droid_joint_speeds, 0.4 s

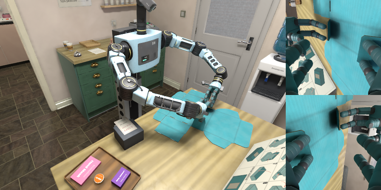R joints 69 31 -83 64 135 -56 -82, 568 -22 93, -1 85 -53, 0 53 85, 70, tips 18 -43 131, 19 43 131, -19 43 131, -19 -43 131. L joints 68 47 -85 82 134 -46 -77, 551 82 94, 12 -84 -53, -7 52 -85, 78, tips 19 52 131, 19 -43 131, -19 -43 131, -19 53 130. Torso joints 732. Base. Camera 812 -764 663, -58 60 -55, 72 70 -1

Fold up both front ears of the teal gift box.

[0.09, 0.42, 0.10, 0.30, 0.04, -0.27, 0.02, 0.37, 0.000, 0.000, 0.000, 0.000, 0.000, 0.000, 0.000, 0.000, 0.000, 0.000, 0.000, 0.000, 0.04, 0.52, 0.12, 0.42, 0.05, -0.17, 0.05, 0.37, 0.000, -0.014, 0.000, 0.000, 0.000, 0.000, 0.000, 0.000, 0.000, 0.000, -0.017, 0.000, 0.000, 0.000, 0.000, 0.000]
